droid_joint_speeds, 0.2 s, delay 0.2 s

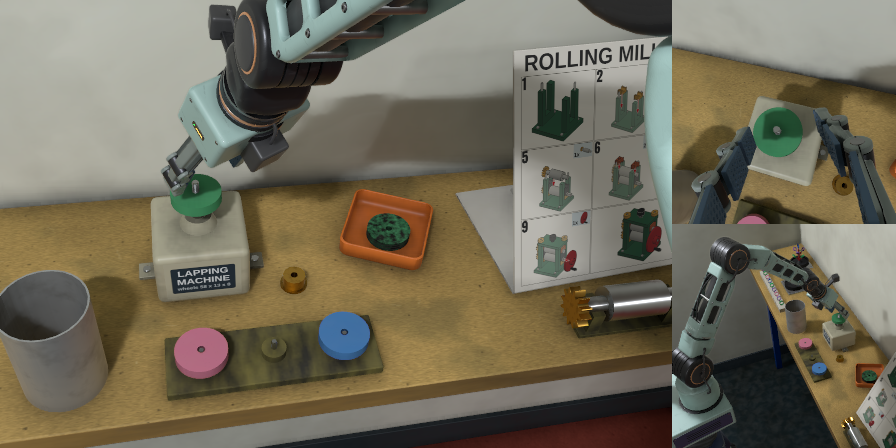R joints -15 33 -6 101 15 13 -20, 670 123 177, 54 11 -84, 28 -96 6, 64. Torso joints 430. Base. Camera 79 267 697, 63 -33 -71, -39 -92 8

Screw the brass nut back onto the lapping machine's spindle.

[0.16, 0.11, -0.01, -0.16, -0.11, 0.50, -0.60, 0.67, 0.004, 0.000, 0.000, 0.00]
